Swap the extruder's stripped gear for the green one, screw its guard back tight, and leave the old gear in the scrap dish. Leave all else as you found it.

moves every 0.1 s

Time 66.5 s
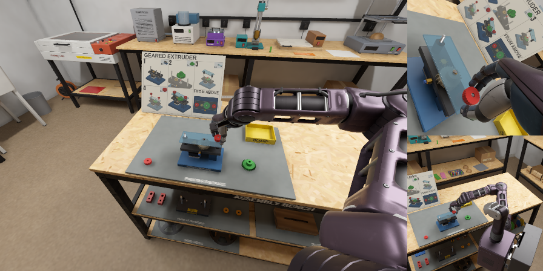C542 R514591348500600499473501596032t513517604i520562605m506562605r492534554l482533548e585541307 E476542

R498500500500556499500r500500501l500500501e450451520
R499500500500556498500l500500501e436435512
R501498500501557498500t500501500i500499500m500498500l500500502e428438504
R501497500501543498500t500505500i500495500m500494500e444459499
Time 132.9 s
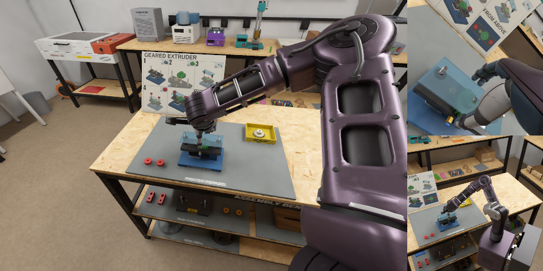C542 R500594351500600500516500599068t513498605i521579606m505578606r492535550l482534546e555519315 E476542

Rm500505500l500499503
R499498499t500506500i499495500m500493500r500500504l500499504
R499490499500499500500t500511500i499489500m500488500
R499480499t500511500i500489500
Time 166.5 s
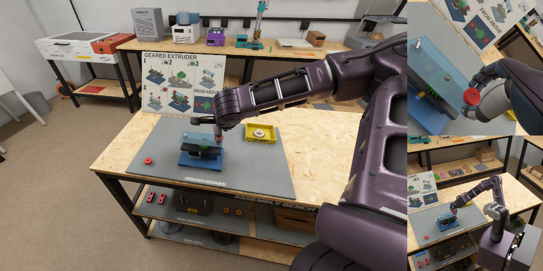C542 R513590348500600499495501600030t512518604i520560605m505561605r492535547l482535543e574521308 E476542

R500500500500450500500r500498505l500499503e551555487
R500499500500450500500i500501500m500501500l501498505e538548486
R501499500501450500500
R501500500500451501500r500500502l500500503
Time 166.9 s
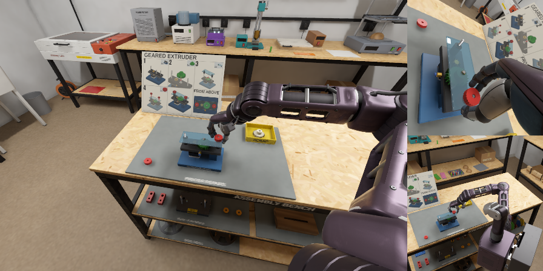C542 R514590348501600500428501569032t512517604i520561605m505562605r492534552l482533548e589540303 E476542

R500500500500453501500l500500501
R499500501500453501500r500500502l500500502e496513507
R499499500500452500500
R500500500500450500500r499500502
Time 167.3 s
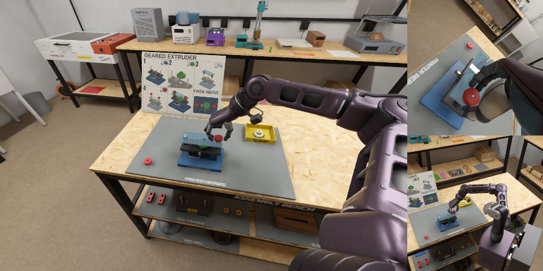C542 R514591348501600500400501504032t512517604i520561605m505562605r492534554l482533550e588545306 E476542

R499499500500451501500e474498521
R498500499500460501500
R498499499500468500500r500500501
R499500499500472499500e478496513
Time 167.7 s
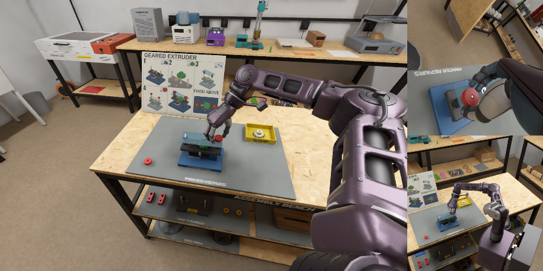C542 R513591348499600500414499449032t512517604i520561605m505562605r491533555l482533550e578545313 E476542

R500500499500476499500t501504500i500496500m500496500e478484510
R500499499500486500500e487484504
Rt501504500i500496500m500496500
Rt500499500i500501500m501500500
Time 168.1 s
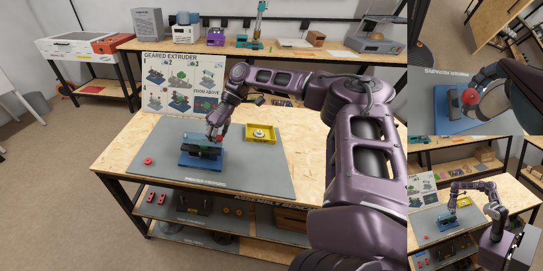C542 R514591348499600500425499434025t513520604i520557605m505558605r492533556l482533550e572540316 E476542

Rt501507499i500498499m500498499r500500499
Rt502517495i499492498m500493497r500500498l500500498
Rt503527490i498486496m499487495r500500497
R499499498500505500500l501500498
R499499498501523499500t502525490r500500498l501501498
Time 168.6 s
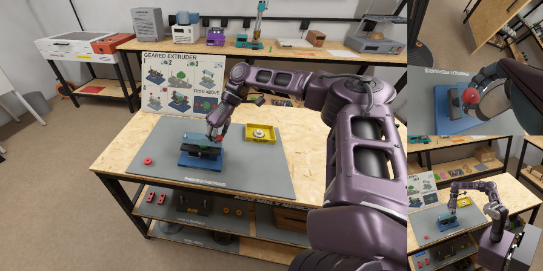C542 R514591348500600500422499437021t513523604i520556605m504556604r492533553l482533548e572540315 E476542

R499499498501541499500r500500498
R499499498500550500500r500500498l500500498
R499499499500551501500r500500498l500500498
R499499499500549501500
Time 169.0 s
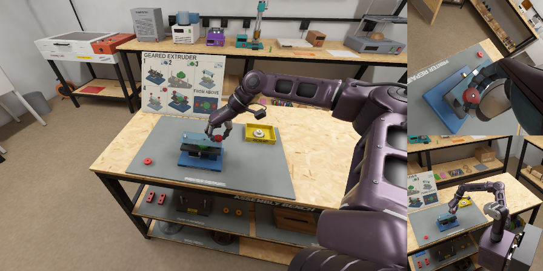C542 R514591348501600500400501500020t512523604i520556605m504556604r492533551l482534546e585540307 E476542

R499499499500547500500t503525491i499487496r500500498l500500498
R498499499500545500500
R498499499500545500500e506506496
R499499499500547500500i498488497r500501499l500501499
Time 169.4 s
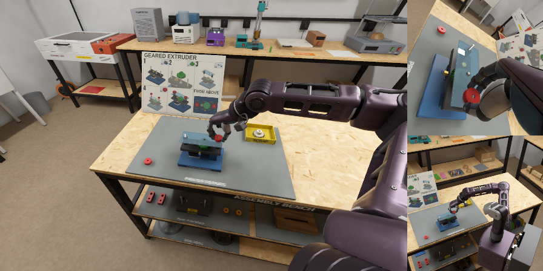C542 R513591348501600500423501564020t510523604i521555605m504556604r492533549l482534544e590541302 E476542

R500500500500550500500
R499500499500551500500t505522492i498490497m500489496r500501499l500501499
R499500499500552499500t505520493m501490497r500501499e469481520
R499500500500552499500t505517494i498491497m501491497e458467520
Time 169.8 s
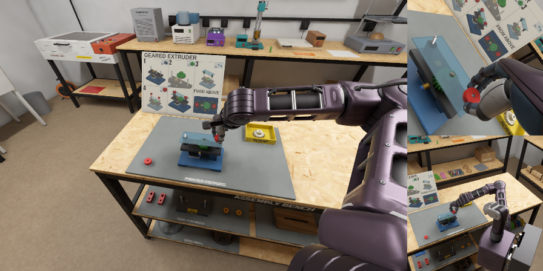C542 R513591348499600499487501599020t511523604i521556605m505557605r492534548l482535543e582536308 E476542

R499500499500552499500t504516495m500492497r500501499e446452515
R499500499500552499500i498492497e437445508
R500499499499552498500t504517495i498491497m500491497e434453502
R500499499499539498500t502508498i499495499m500496499e449470499
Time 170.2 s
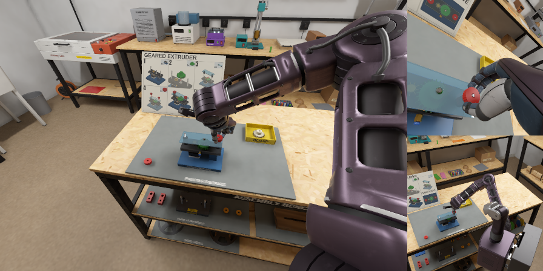C542 R514591348499600500560501580021t513523604i520556605m505557604r492535547l482535543e557515312 E476542

R500499499500518499500t499500500i501500500m501500500e474485498
R500499499500492499500t499498500i500502500m500502500
R500499499500467499500t500496500i500504500m500504500
R500500499500453500500m500504500
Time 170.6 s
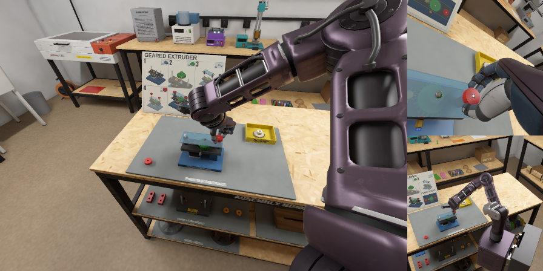C542 R514591348500600500554500584026t512520604i520558605m505559605r492535547l482535543e557512310 E476542

R500500498499449500500m500502500e559530492
R499500498500448500500t500498500r500498502l500499503e566550492
R500500499500449500500i500501500r500499505e560558489
R500499500500450500500t501499500l501498503e547554486
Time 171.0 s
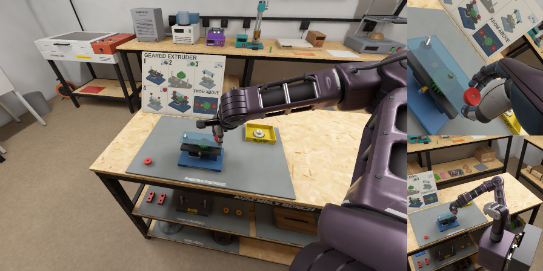C542 R513591348500600499480501598031t512518604i520561605m505561605r492534549l482534545e581530306 E476542

R500499500500449500500r500500503l501499504e533544486
R501500500501449500500r500500502
R501500500500452501500r500500502l500500503
R500499500500454501500
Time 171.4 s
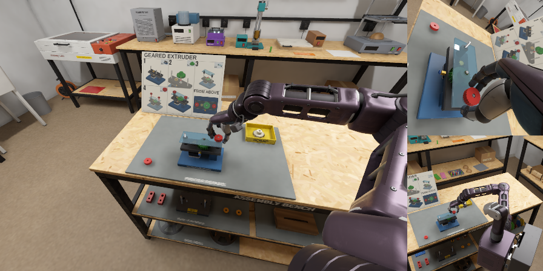C542 R514591348501600500419501558031t513517604i520561605m505561605r492534553l482533549e590542303 E476542

R499499500500452501500r500500502e493510509
R499500500500451500500l500500501
R499500500500450500500r500500502
R498499500500453500500e473498521
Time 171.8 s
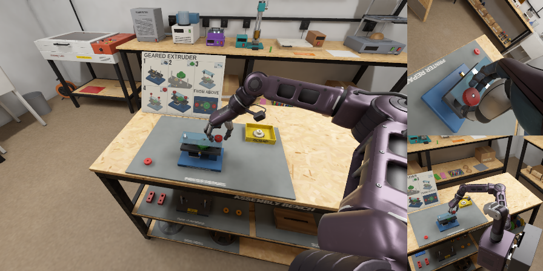C542 R514591348501600500401501489031t513517604i520561605m505561605r492534555l482533550e584545308 E476542

R498500499500462500500
R499500499500471500500
R500500499500474500500e479493512
R500499499500479500500t500504500i500496500m500496500e481483508
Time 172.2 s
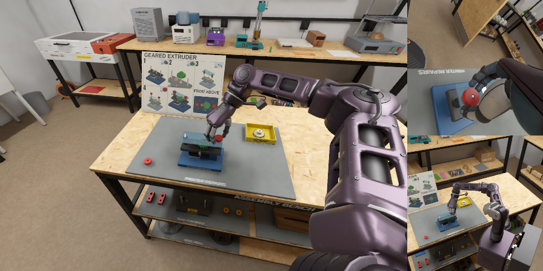C542 R514591348499600500418499442031t513517604i520561605m505561605r492534556l482533550e574543315 E476542

R499499499500489499500
R499499499500497499500i500496500m500496500
R500500499t500500501i499500500m500501500
Rt501509498i499497499m500497499r500500499l500500499
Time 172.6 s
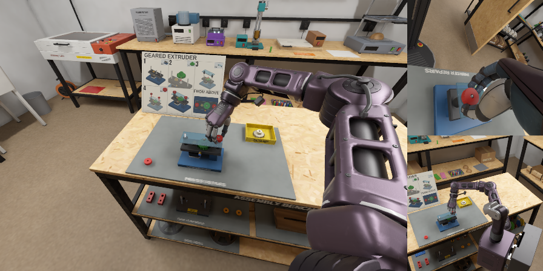C542 R514591348500600500425500434025t513519604i520558605m505557605r492534556l482533550e571540316 E476542

Rt502519495i499492498m500493497r500500497l500500498e500497499
Rt502527490i499488496m500488495l501500498
R499499498t502525491i499489497l501500498
Rt503526490i498487496m499488496r500500498l501501498
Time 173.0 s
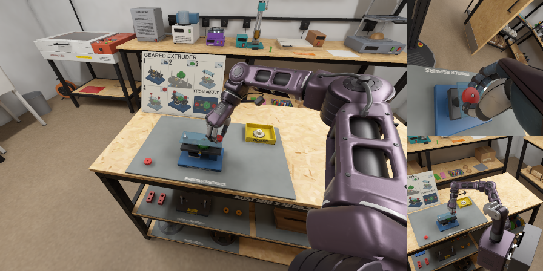C542 R514591348500600500424500435021t513522604i520556604m506556604r492534553l483533548e571539316 E476542

R499499498501510500500r500500498
R499499498501530500500r500500498l500500498
R500499498500545500500r500500498l500500498
R500499498500550500500
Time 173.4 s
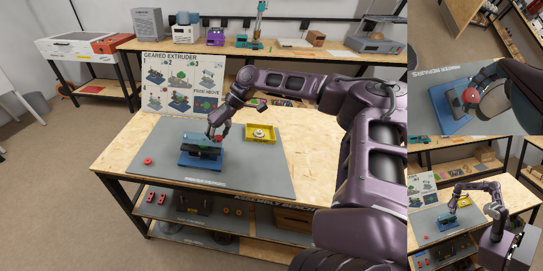C542 R514591348501600500405501469020t512523604i520556604m504555604r492534551l482533546e580540311 E476542

R499499499500550500500t504525491m500489496r500500498l500500498
R499499499500549501500
R499499498501546501500t503523492i499489497m500490496r499501498l500501498
R499500498501545500500t503522492e510503491
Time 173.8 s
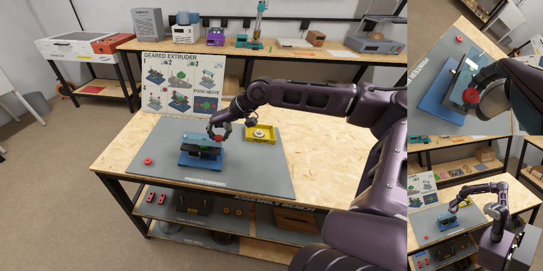C542 R514591348500600500408500540021t512523604i520556605m504556605r492534549l482534544e589539303 E476542

R499500498500545500500m500490496e504508498
R499499499500547500500t504520493i498490497m500490496r500501499l500501499
R499500499500550499500
R499500499500552499500t504521493r500501499
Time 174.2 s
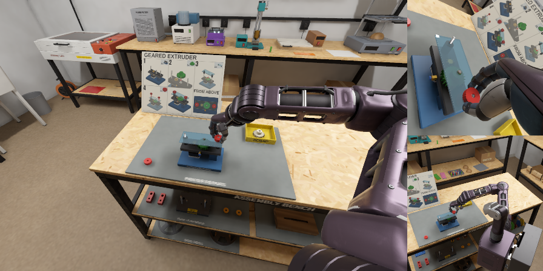C542 R513591348500600499456501590021t512523604i520556605m504556605r492535547l482535543e587539305 E476542

R499500499500552499500i499489497m500489496e468478520
R499500499500551499500t504522492e456462518
R499500499500552499500i498488496m500488495e443448513
R499499499500552498500e435446506
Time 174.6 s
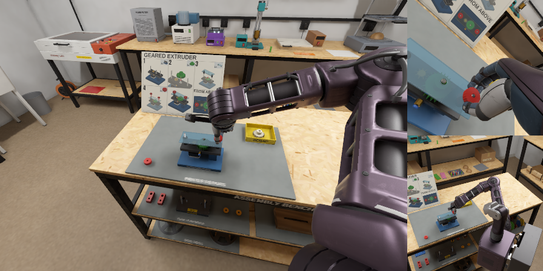C542 R513591348499600499531502595020t512523604i520556605m504556605r492536547l482535542e569524312 E476542

R500499499500550498500t503518494i498490497m500491496e435456501
R500499499501532498500t501507498i500496499m500496499e457474498
R500499499501511499500t499499500i501501500m500501500
R500499499500484499500t500497500i501503500m500503500e509496495
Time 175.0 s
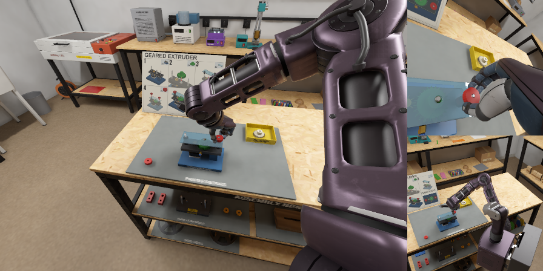C542 R514591348500600500571500570023t512522604i520557605m504557605r492536547l482535542e552512311 E476542

R500499499499461499500t500496500i500504500m500504500
R500499498500450500500i500503500e551517491
R500500498500449500500t500497500i500501500m500501500e563538493
R499500499500449500500i500501500m500501500r500498502l500499501e562553492
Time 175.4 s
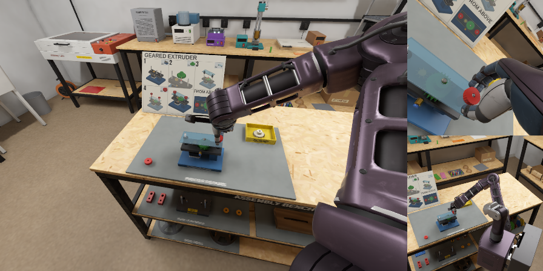C542 R514591348500600499512501599030t512518604i520560605m504561605r492536547l482535542e571520308 E476542

R499500500500450500500m501501500r500498505l500498504e554556488
R500499500501449500500r500500504l500499503e544552485
R501499500501449500500r500500503l501499505e531541486
R501500500500451501500r500500502
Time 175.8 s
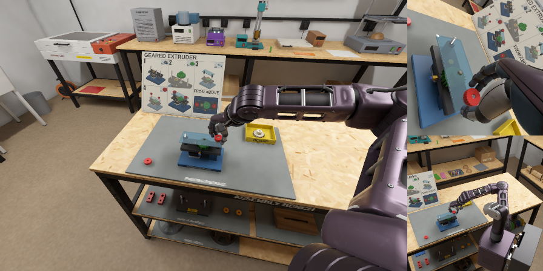C542 R513591348501600500440501580032t512517604i520561605m505562605r492535551l482534546e589540303 E476542

R500500500500452501500l500499503
R500499501500453501500r500500502
R500499500500452500500l500500501
R499500500500451500500r500500502l501500501
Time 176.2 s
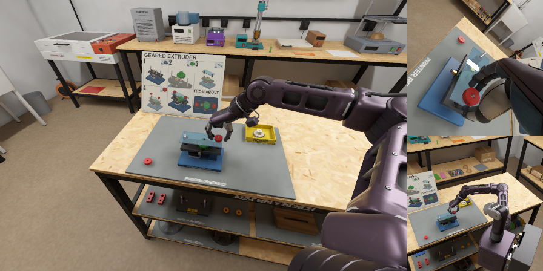C542 R514591348501600500402501520032t512517604i520561605m505562605r492534553l482533549e588543305 E476542

R498500500500450500500
R498500499500455501500l500500501
R499499499500466501500r500500501
R500500499500472500500e480498513
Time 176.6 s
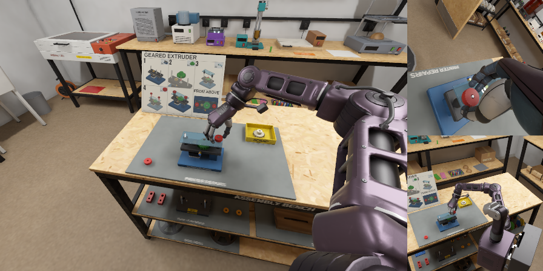C542 R514590348499600500410499457032t512517604i520561605m505562605r492534555l482533550e579545313 E476542

R499500498500474499500t500501500i500499500m500499500e478487511
R499500499500482499500t500504500i500496500m500496500e482483507
R500499500501492499500
Ri500496500m500496500
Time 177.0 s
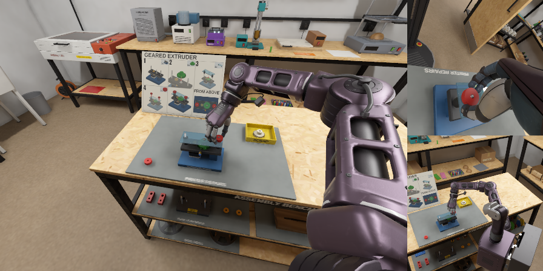C542 R514591348500600500424500434027t513519604i520558605m505559605r492534555l482533550e572540316 E476542

R500499499500500500500t500498500i500496500m500496500
Rt500501500i499500500m500499500
Rt501512497i499495498m500495498r500500499l501500498
Rt502523493i498491497m500491496r500500497
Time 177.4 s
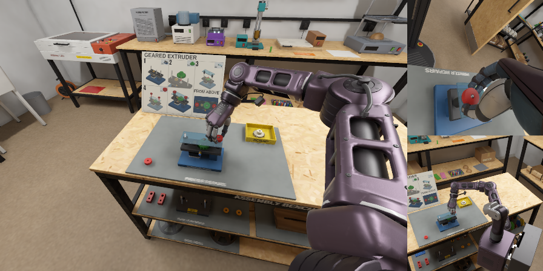C542 R514591348500600500425500434023t513521604i520556605m505556605r492534555l482533549e572540316 E476542

Rt503526491i499488496m499489495
R499499498500507500500l501500498
R499499498500527500500t502525491i498487496m499488495r500500498e520497488
R499499498500544500500m500488496r500500498l500500498
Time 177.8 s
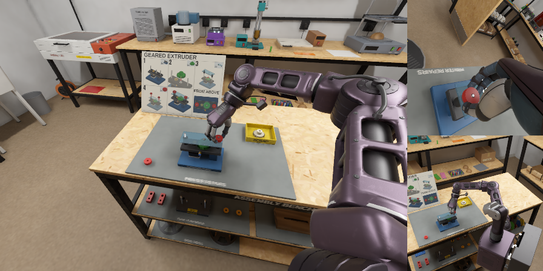C542 R514591348500600500410500457020t512522604i520556604m504555604r492534552l483533547e575539313 E476542

R499499498501551500500r500500498l500500498
R499499499501551500500
R499499499500548500500r500500498l500500498
R499500499500545501500e517502485
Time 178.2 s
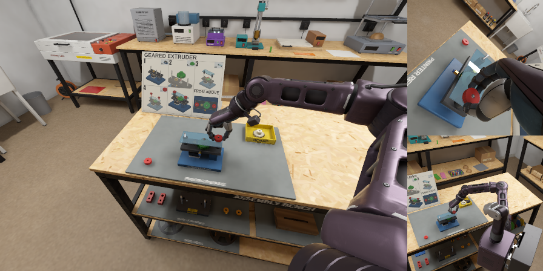C542 R514591348501600500405501530021t511522604i519555604m505556605r492534550l482533545e588539304 E476542

R499500499500543501500e511506491
R499500499500544500500t505525491r500501498l500501499
R499500499500543500500
R500499499500540500500
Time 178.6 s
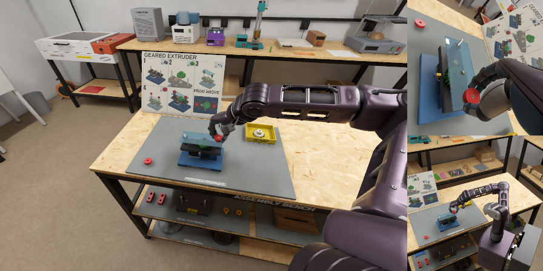C542 R514591348500600500441500581020t511523604i519555605m505556605r492534548l482534544e590539302 E476542

R500499500500537500500
R499500500500535500500
R499500499500536499500r499501499l500501499
R500500499499536499500e474484515
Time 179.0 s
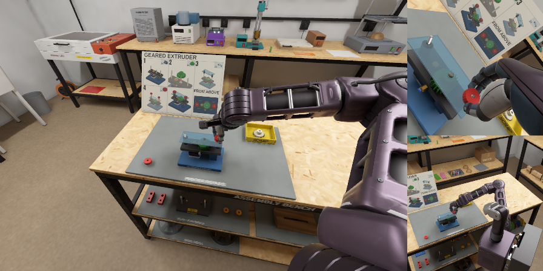C542 R513591348500600500491500600020t510523604i519556605m505556605r492535547l482534543e582535308 E476542

R500500499500529500500
R500499499500515500500e487490505
Rt509525491m500487494r500501500
hold
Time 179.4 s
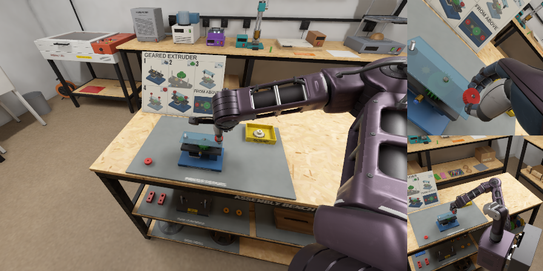C542 R514591348500600500511500599020t509523604i520555605m506556605r491536547l482535543e576531310 E476542

hold
R500499499500510500500e490493503
R500500499500518500500e480485505
R499500499500513499500t510525490
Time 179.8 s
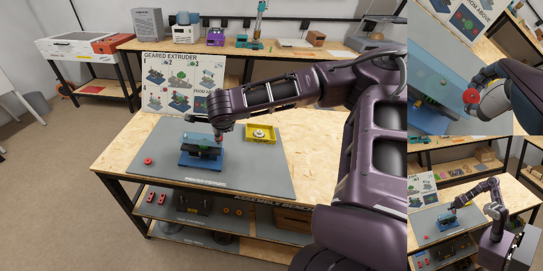C542 R514591348500600500526500597020t509523604i520555605m506557605r491536547l482535543e572527312 E476542

R500499498
hold
R500499499500501500500
hold
Rt508520494i499491498m499489496
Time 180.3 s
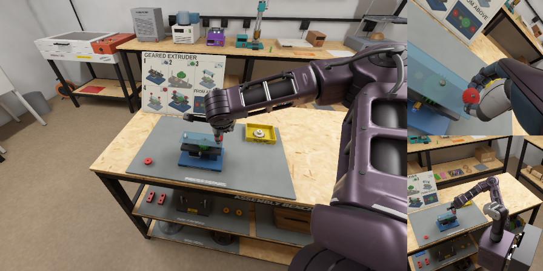C542 R514591348500600500528500596020t510523604i520555605m506556605r491536547l482535543e571526312 E476542

Rt503507499i499497500m499496499e499496499
Rt500499500i500501500m500501500
R500500498500500500500t500497500i499503500m500503500e497494498
Rt501495500i500505500m501505500e498492497
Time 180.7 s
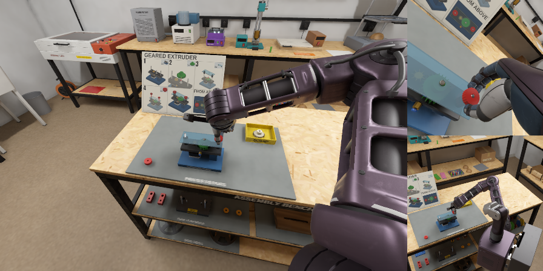C542 R514591348500600500527500596024t509521604i520557605m506558605r491536547l482535543e570524311 E476542

R499499499t502487500i500513500m500513500r500498502l500499503
Rt503489500i500513500m499509500r500497503
Rt502493500i500507500r500500504l501498505
Rr500500503l500500503
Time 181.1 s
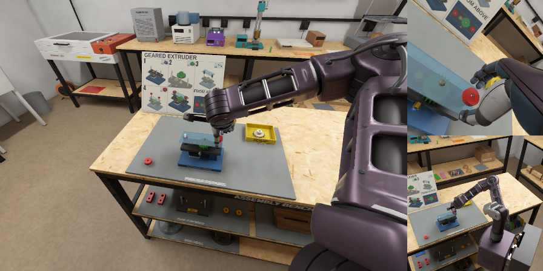C542 R514591348500600500527500596047t512510604i520570605m506568605r491534550l482534546e570523311 E476542

Rr500500502
Rr500500502l500500501
R499498499t501501500l500500501
R499489499500499500500r500500502
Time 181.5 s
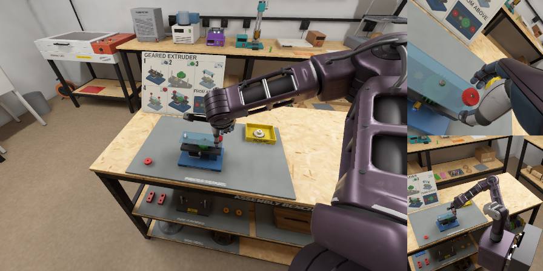C542 R514590348500600500527500596046t512510604i520569605m505568605r491535553l481533548e570523311 E476542

R498479499l501500501e501486492
R488475498500498500500r500500502e491477492
R475476497500496500500e480479497
R458485497500494499500r500500501l500500501e466485506
